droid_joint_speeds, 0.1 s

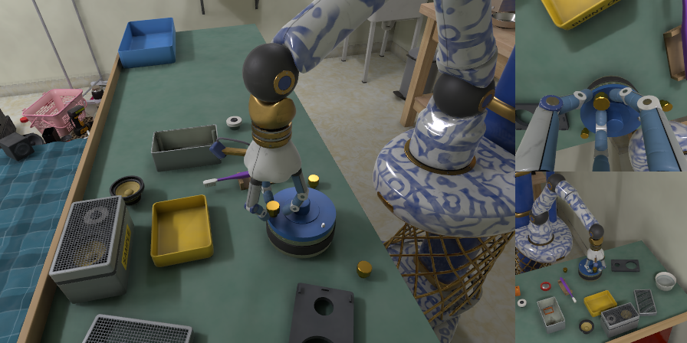R joints -11 25 -3 94 2 61 162, 529 79 970, 0 1 -100, -90 -44 -1, 30, tips 0 -23 147, 20 11 147, -20 12 146. Torso joints 497. Base. Camera 684 469 1413, -24 -72 -65, -94 35 -4

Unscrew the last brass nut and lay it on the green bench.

[0.01, 0.00, 0.01, -0.01, 0.00, 0.01, -0.03, 0.83, 0.000, 0.025, 0.000, -0.020, -0.011, 0.000, 0.026, -0.009, 0.001, 0.000, 0.000, 0.000, 0.00]
